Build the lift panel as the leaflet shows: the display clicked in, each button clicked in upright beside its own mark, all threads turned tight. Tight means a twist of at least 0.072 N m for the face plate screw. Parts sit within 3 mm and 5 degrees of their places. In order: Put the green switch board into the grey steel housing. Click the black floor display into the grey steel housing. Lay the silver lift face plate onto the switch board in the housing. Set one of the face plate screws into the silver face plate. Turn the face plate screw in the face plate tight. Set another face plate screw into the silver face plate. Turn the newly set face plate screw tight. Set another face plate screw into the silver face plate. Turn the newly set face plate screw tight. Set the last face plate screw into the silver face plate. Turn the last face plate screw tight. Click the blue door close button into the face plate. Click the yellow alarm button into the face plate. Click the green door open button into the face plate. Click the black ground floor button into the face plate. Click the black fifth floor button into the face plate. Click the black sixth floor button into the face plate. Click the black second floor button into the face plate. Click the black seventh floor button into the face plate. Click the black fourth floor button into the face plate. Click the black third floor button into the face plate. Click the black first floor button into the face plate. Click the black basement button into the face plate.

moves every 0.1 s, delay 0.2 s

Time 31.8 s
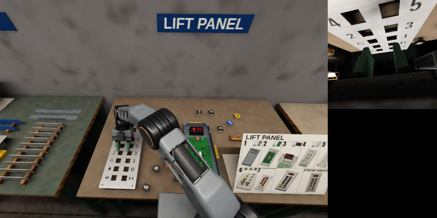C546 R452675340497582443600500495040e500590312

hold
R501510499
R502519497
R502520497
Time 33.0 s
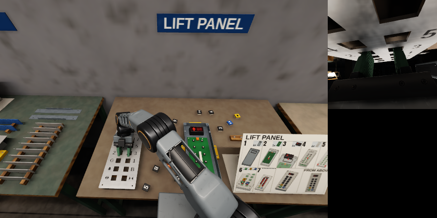C546 R452686338496582443600501495040e499597313

hold
R500500500500499500460
hold
hold
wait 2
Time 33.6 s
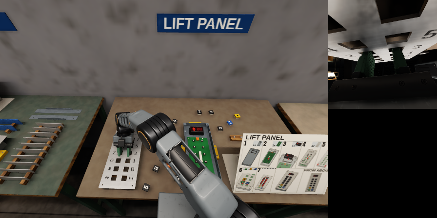C546 R452686338497582443600501496028e498597313

hold
R500498500
R500491500
R504482500
R520480502
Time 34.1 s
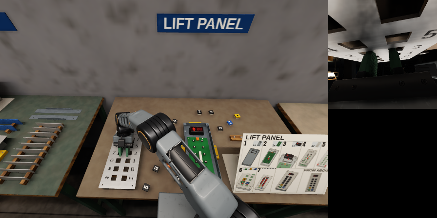C546 R453686338497582443600501496025e499596313

R539483504
R549489504501501500500
R552493503
R552496502
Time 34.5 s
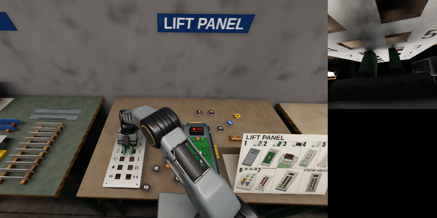C546 R464680339497582443600501496025e506585313

R552496502
R553496503
R553497502
R552497502
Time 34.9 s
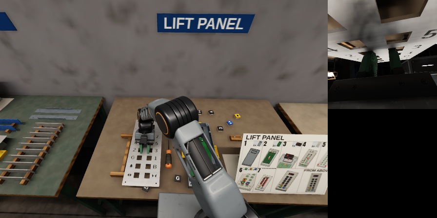C546 R486680339496582443600501495025e517577314

R552497502
R552496503
R551496503
R543497502
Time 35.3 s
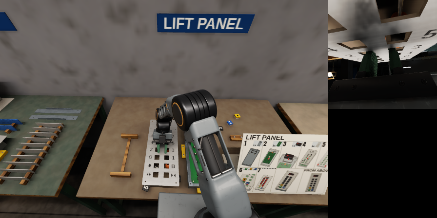C546 R508680339496582443600501495025e528573316

R532497501500500499500
R518497501
hold
R500497501
